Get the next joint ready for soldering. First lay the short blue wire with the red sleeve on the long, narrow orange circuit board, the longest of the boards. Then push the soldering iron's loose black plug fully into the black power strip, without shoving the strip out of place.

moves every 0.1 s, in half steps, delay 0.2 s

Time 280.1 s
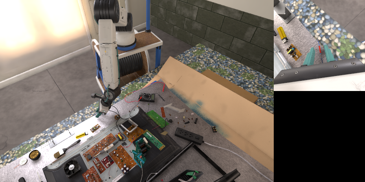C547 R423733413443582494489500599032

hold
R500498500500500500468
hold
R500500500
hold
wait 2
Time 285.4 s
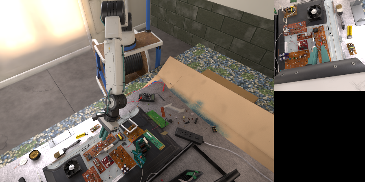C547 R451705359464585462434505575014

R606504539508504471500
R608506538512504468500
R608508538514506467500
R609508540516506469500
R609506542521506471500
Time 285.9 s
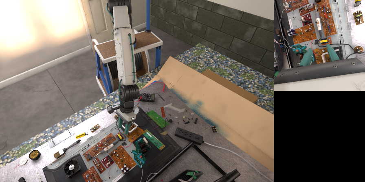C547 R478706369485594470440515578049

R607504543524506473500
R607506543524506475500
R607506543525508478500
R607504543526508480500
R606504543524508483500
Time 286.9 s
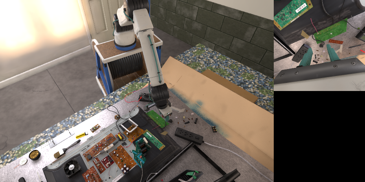C547 R534713392518598512455498589049

R513532511508504498500
R503516503
hold
hold
hold
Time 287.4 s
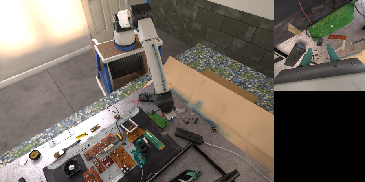C547 R539721395521596517458493590049

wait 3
R502500501499500502500
R505504503496500509500
R510514506492500517500
R510524507489500522500
R510534506492500515500
R505538505498500507500
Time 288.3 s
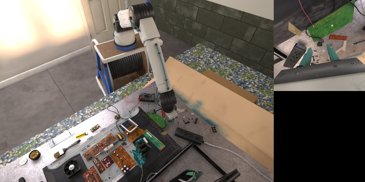C547 R540723395512598513458493591049

R502534506
R501526504
R501514502
hold
hold
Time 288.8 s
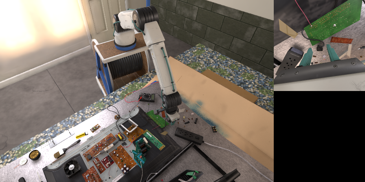C547 R541732397507599511459492591049

R500500500500500500460
R500500500500500500460
R500500500500500500460
R500500500500500500460
hold
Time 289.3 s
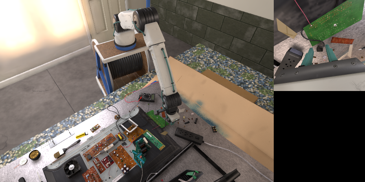C547 R541732397507599511459492591018

hold
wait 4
R501488498499498498500
R505476495499494496500
R506470492498482492500
R507472490495472491500
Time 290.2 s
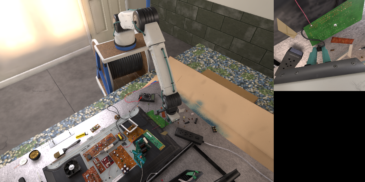C547 R542730396508599511457493590017

R509476489494466487500
R510480491494466485500
R508486492492466486500
R508488492492464486500
R509488489490466486500
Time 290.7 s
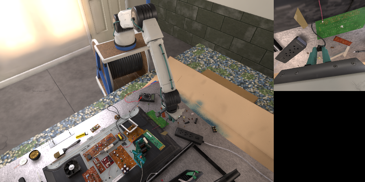C547 R544724394516598509434503575017

R509488487490466486500
R509490489488466487500
R509492489487468485500
R509492489486468485500
R509492487484466486500
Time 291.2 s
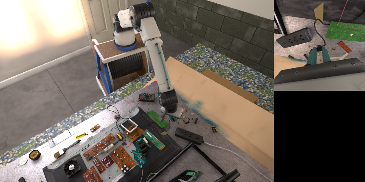C547 R546721391526596507415520548017

R511492489484468486500
R511494489484468488500
R511496487482468488500
R510496485480470489500
R511496487478470489500
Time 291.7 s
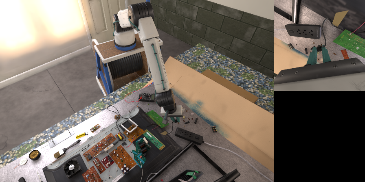C547 R549719387537593502408536516017

R511496487478470488500
R511498487478470489500
R511498487476470490500
R511498487475472491500
R509498487475472491500
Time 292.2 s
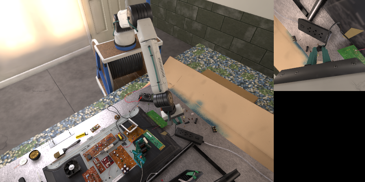C547 R552718383547588496413545481017

R511498487473472493500
R510500485473474493500
R509500487473474493500
R509500487472474495500
R509502487470476496500
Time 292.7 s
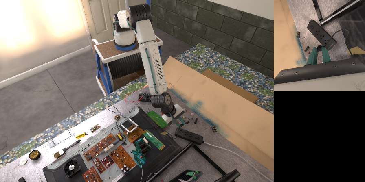C547 R555718379556582488426543449017

R509504487470476496500
R508502485470476496500
R509502487468476498500
R507504488468478498500
R507506490468478498500
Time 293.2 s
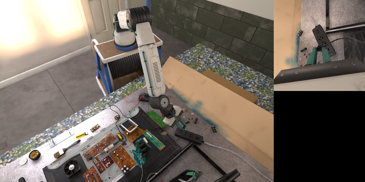C547 R558719375563574479444524421017

R507508490467480501500
R506506492469482502500
R504504493478486502500
R503502495485490500500
R501502498492496500500
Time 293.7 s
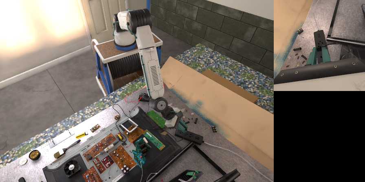C547 R560721373567568471459502409017

R500500500
hold
hold
hold
hold
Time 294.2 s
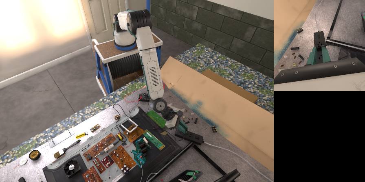C547 R560721373568567469461497408017

hold
R500504500497498497500
R502510499495496495500
R502518499496498495500
R500520500
R500520500
R500520500
R501522502
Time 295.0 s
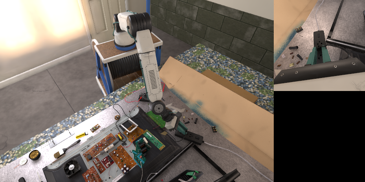C547 R560725372570564469462496408017

R501522502
hold
R501522502
hold
hold
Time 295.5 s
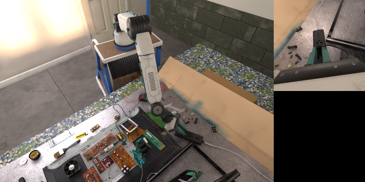C547 R560726372572562468462496407018

R501518502
R501512502
R501508502
R501504502
R501500502
R501498502501498502500
hold
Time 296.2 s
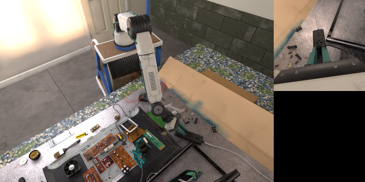C547 R560726372571563468462496408018

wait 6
R500498500500500500512
hold
hold
hold
hold
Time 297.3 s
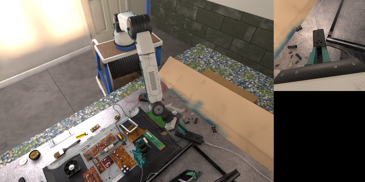C547 R560726373570564469463496407029

R500500500
R495498504
R486492508
R470482512
R452470520
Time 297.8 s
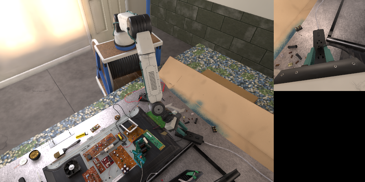C547 R559726373571564469463496407029

R439460525
R437456528
R451460524
R467474515
R481488507
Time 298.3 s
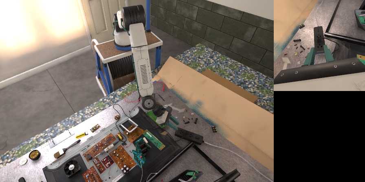C547 R545716379571564469463496407029

R492494502
hold
hold
hold
hold
hold
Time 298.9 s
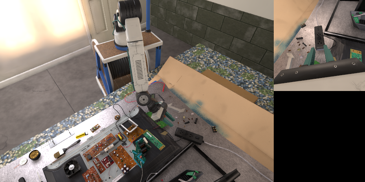C547 R542713381571564469463496407029

R500502500
hold
hold
hold
hold
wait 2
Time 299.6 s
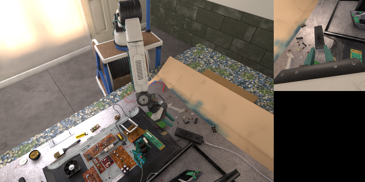C547 R542714381571564469463496407029

hold
hold
hold
hold
hold
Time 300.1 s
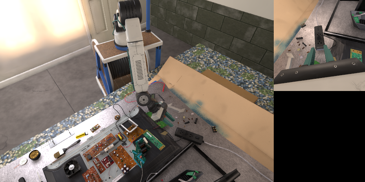C547 R542714381571564469463496407029

done
